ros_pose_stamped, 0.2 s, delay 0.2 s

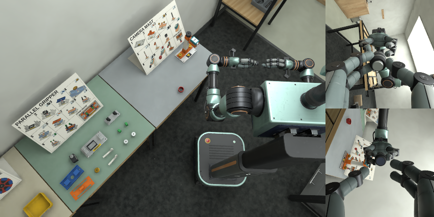R 443 -62 252, 0 100 0, -26 0 97, 35, tips 0 -27 145, 12 25 146, -12 26 146. L 442 20 256, 0 -100 0, -26 0 97, 18, tips 0 17 144, 12 -18 146, -12 -18 146. Base. Camera -285 560 1434, 34 -2 -94, 4 -100 3
right_pose: {position: {x: 0.4433, y: -0.0615, z: 0.2518}, orientation: {x: -0.094, y: 0.702, z: 0.700, w: 0.092}}
right_gripper: {position: 0.0350}
right_thumb: {thumb_x: 0.0000, thumb_y: -0.0266, thumb_z: 0.1449}
right_index: {index_x: 0.0115, index_y: 0.0254, index_z: 0.1462}
right_middle: {middle_x: -0.0115, middle_y: 0.0256, middle_z: 0.1465}
left_pose: {position: {x: 0.4424, y: 0.0196, z: 0.2559}, orientation: {x: 0.701, y: -0.091, z: 0.091, w: 0.701}}
left_gripper: {position: 0.0176}
left_thumb: {thumb_x: 0.0000, thumb_y: 0.0168, thumb_z: 0.1445}
left_index: {index_x: 0.0115, index_y: -0.0176, index_z: 0.1460}
left_middle: {middle_x: -0.0115, middle_y: -0.0181, middle_z: 0.1464}
base: {forward: 0.0000, left: 0.0000, turn_left: 0.000}

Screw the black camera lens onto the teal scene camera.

right_pose: {position: {x: 0.4434, y: -0.0610, z: 0.2519}, orientation: {x: -0.094, y: 0.702, z: 0.700, w: 0.092}}
right_gripper: {position: 0.0355}
right_thumb: {thumb_x: 0.0000, thumb_y: -0.0269, thumb_z: 0.1449}
right_index: {index_x: 0.0115, index_y: 0.0258, index_z: 0.1463}
right_middle: {middle_x: -0.0115, middle_y: 0.0257, middle_z: 0.1467}
left_pose: {position: {x: 0.4429, y: 0.0159, z: 0.2549}, orientation: {x: 0.702, y: -0.092, z: 0.092, w: 0.701}}
left_gripper: {position: 0.0030}
left_thumb: {thumb_x: 0.0000, thumb_y: -0.0092, thumb_z: 0.1315}
left_index: {index_x: 0.0115, index_y: 0.0043, index_z: 0.1370}
left_middle: {middle_x: -0.0115, middle_y: 0.0058, middle_z: 0.1354}
base: {forward: -0.0001, left: -0.0001, turn_left: -0.001}
